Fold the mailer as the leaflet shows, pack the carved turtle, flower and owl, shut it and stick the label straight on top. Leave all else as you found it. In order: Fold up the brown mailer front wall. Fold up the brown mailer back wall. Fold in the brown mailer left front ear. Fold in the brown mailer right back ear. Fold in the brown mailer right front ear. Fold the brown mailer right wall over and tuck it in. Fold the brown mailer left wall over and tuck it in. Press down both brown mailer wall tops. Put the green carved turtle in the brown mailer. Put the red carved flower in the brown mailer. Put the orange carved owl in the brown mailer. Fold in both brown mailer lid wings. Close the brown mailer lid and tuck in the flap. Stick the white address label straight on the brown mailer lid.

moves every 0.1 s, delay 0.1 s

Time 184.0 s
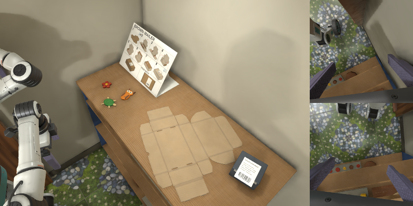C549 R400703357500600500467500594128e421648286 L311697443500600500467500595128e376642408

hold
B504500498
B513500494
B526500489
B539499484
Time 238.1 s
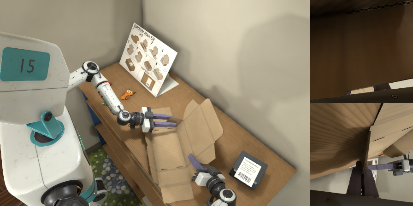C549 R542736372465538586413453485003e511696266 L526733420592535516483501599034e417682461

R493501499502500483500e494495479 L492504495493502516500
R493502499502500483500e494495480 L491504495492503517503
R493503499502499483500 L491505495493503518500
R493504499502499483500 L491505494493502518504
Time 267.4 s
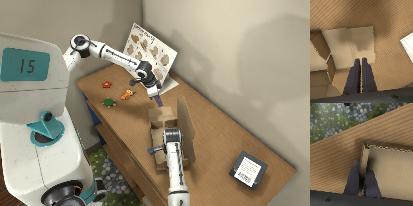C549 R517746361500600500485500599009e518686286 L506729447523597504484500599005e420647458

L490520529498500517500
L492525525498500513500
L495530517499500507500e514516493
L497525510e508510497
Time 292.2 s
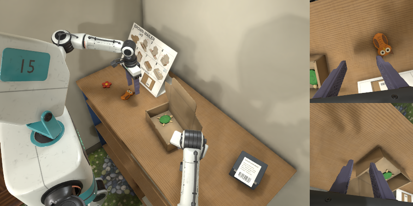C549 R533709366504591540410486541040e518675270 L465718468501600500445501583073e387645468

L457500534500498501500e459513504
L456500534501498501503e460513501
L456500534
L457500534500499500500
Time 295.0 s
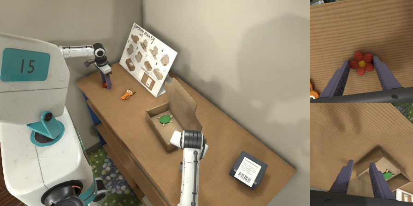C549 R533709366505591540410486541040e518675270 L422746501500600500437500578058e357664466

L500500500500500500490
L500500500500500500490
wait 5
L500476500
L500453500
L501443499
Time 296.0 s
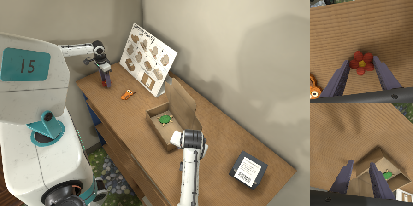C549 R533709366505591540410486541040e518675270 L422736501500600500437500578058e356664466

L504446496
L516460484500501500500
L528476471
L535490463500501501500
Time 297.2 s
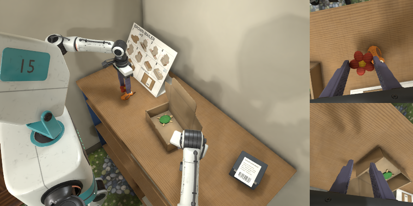C549 R533709366505592540410487541040e518675270 L463718461500600500440500580058e388649468

L539499460499501500500
L539500460499502500500
L539500460
L538500460500501499500e542493481
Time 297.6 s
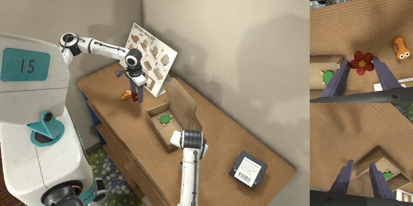C549 R533709366505592540410487541040e518675270 L480718443499600500442500581058e409646463

L538500460500501499500e542492477
L539499461500501499500
L539500460500501499500
L538500460500502499500
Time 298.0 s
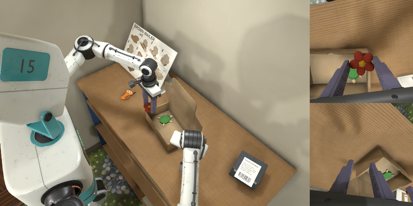C549 R533709366505592540410487541040e518675270 L498718426500600500443500582058e428644452

L537502461
L532513467e531508470
L525525475500501499500e524512476
L514519487
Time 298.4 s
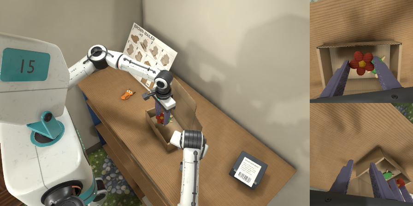C549 R533709366505592540410487541040e518675270 L512723412499600500444499583058e442648439

L504507497
hold
hold
L500516500
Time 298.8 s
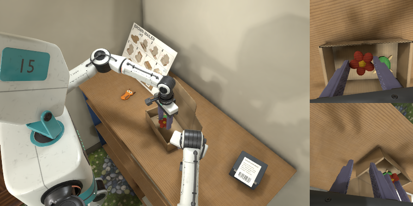C549 R533709366505591540410487541040e517675270 L513725411500600500445500583058e443649439

L499532500500499500500
L499539501
L499535502e503517501
L499528501e502512500
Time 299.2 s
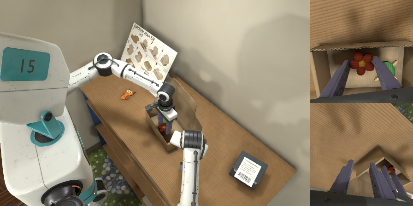C549 R533710366505591540410487541040e518675270 L512740411500600500444500583058e444657439

L500520500500500500510e501507499
L500510500500500500509e501503499
Le500501500
hold
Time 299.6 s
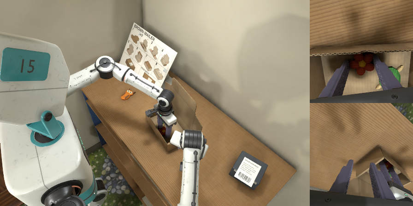C549 R533709366505591540410487541040e518675270 L512745411500600500444500583068e445659439

L500500500
hold
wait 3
L500477500
L500454500
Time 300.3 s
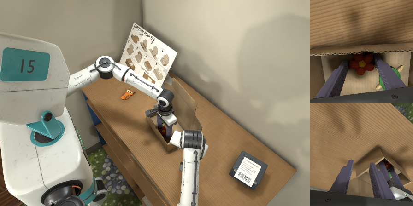C549 R533709366505591540410486541040e517675270 L512745411500600500444500583067e445657439

L499444501
L496449504500499500500e492474502
L486462518500497501500e483477512
L475477532500496501503e473485525
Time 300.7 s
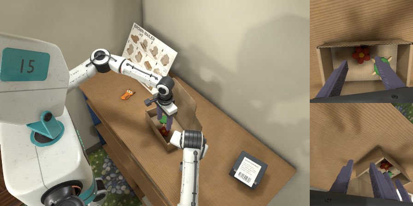C549 R533709366505591540410486541040e517675270 L511722413501600500443500582067e440646442

L469490540499495500500e467493532
L468497543500494500500e463497532
L467501543500494501500e463500529
L467500543500495501500e464501525
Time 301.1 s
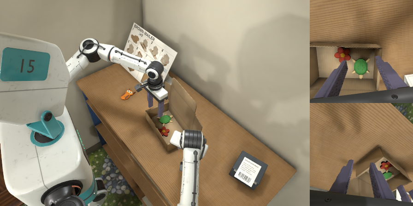C549 R533709366505591540410486541040e517675270 L497718430501600500437501577070e424644455

L466500543500495501500e462502523
L466500543500494501500e461503520
L467500543500494500503e462504517
L467501543500495500500e463504514
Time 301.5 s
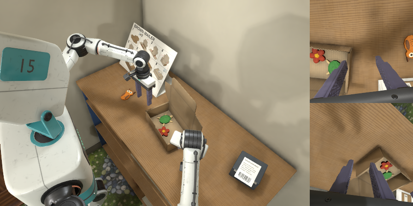C549 R533710366505591540410486541040e517675270 L482718448500600499430501572070e406646464

L467500543501495501500e464506512
L467500543501494501504e466508510
L467500543500494501500e466507507
L468503542500494500500
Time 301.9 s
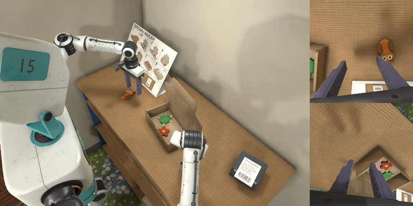C549 R533709366505591540410486541040e517675270 L467718467500600500425500566074e390648468

L474518534500495500500
L482534524501497501500
L491546512
L497548503
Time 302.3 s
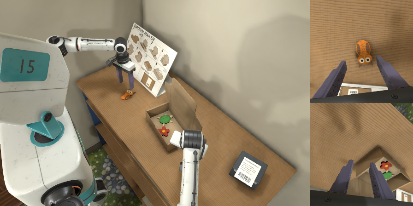C549 R533709366505591540410486541040e518675270 L457728480500600500421500561074e383655470

L499531500e503507501
L501510500
L501500500500500499500
hold
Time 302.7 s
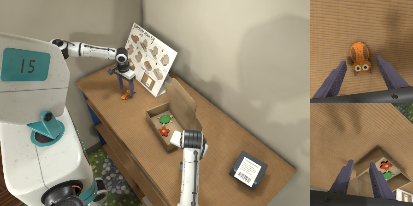C549 R533709366505591540410487541040e518675270 L457739480500600500421500561074e384657470

L500501500
L502508499
L502516499
L501517500
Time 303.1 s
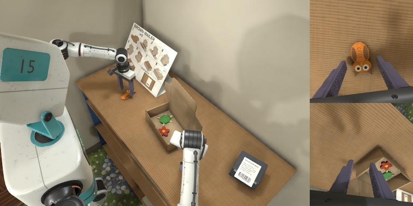C549 R533709366505591540410487541040e518675270 L457742480500600500421500561074e385658470

L500514500
L501507499
hold
hold
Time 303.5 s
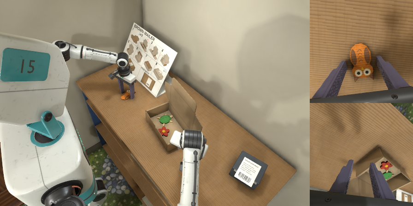C549 R533709366505591540410487541040e518675270 L457746480500600500421500561074e385659470

L500500500500500500460
L500500500500500500460
L500500500500500500460
hold
L500500500500500500460
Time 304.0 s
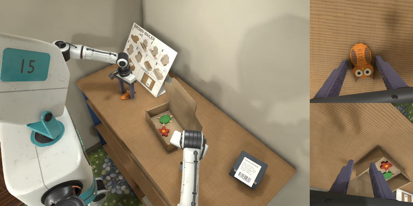C549 R533709366505591540410486541040e518675270 L457746480500600500421500561048e385659470

L500500500500500500460
L500500500500500500490
L500500500500500500490
L500500500500500500490
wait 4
L500477500
L500453500e493483498
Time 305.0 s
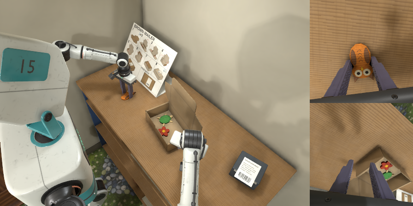C549 R533710366505592540410486541040e518675270 L457743480500600500421500561047e385658470

L501443499
L503447497
L514461485500502501500
L526476472500504501500
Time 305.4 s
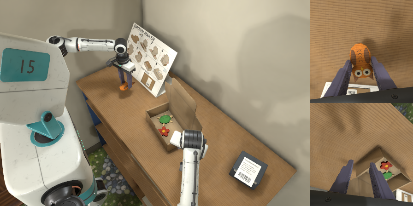C549 R533709366505591540410487541040e518675270 L460721477500600500421500562047e385651469

L534489464500505500500
L537497460500505500500e536490492
L538500459500506500500e539490489
L538500460499506500500e540491486
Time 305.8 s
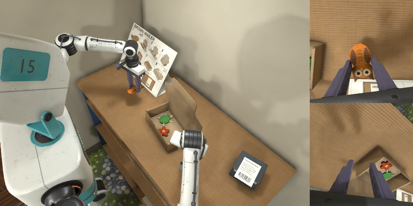C549 R533709366505591540410487541040e518675270 L476718461499600501427499568047e401647466

L539500460499505499500
L538500460500505499500
L537500460500506499500
L538500460500506499500
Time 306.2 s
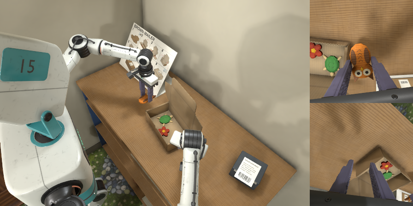C549 R533709366505592540410487541040e518675270 L493718443500600500433500574047e420645458

L538500460500505499500e539499472
L537500460500505499500e538499469
L537499460500505499500e537503466
L538500460500506499500e536506462
